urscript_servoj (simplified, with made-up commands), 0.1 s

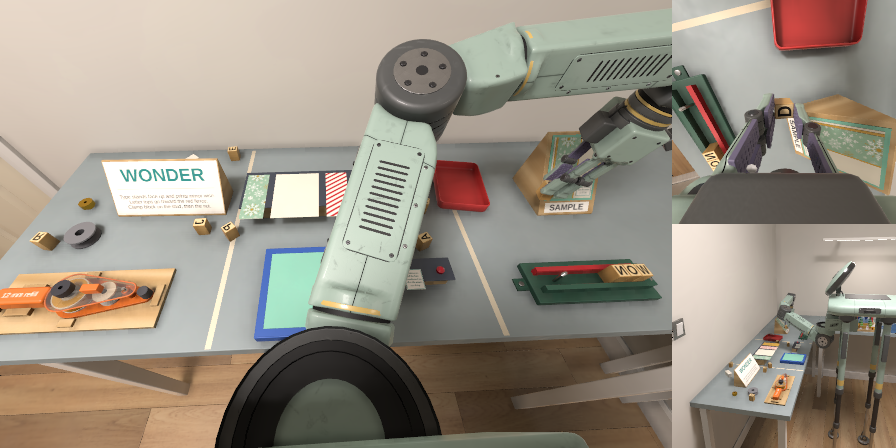R joints 14 114 89 78 75 102 12, 585 -446 110, 14 10 -98, 96 -25 11, 24. Torso joints 538. Base. Head -3 52. Camera 231 -4 460, 61 -3 -79, -5 -100 0
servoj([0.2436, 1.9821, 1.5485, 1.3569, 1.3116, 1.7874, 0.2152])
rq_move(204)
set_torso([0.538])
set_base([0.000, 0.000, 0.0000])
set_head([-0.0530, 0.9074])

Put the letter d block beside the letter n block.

servoj([0.3134, 1.9935, 1.5488, 1.4115, 1.2574, 1.7946, -0.0169])
rq_move(212)
set_head([-0.0555, 0.9053])
